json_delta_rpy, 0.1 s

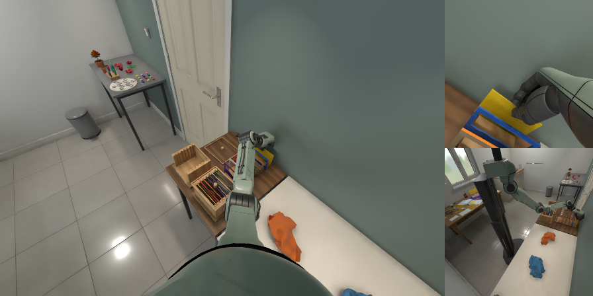R 854 -5 121, 20 -14 -97, 80 -54 25, 0, tips 20 48 149, 31 66 150, 8 65 151, -13 49 74. Base. Head 17 47. Camera 106 23 889, 65 19 -74, 29 -96 0

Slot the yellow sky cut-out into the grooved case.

{"arm": {"position": {"x": 0.2, "y": 0.0, "z": 18.1}, "ring": {"ring_x": 0.0, "ring_y": 1.0, "ring_z": -0.9}}}
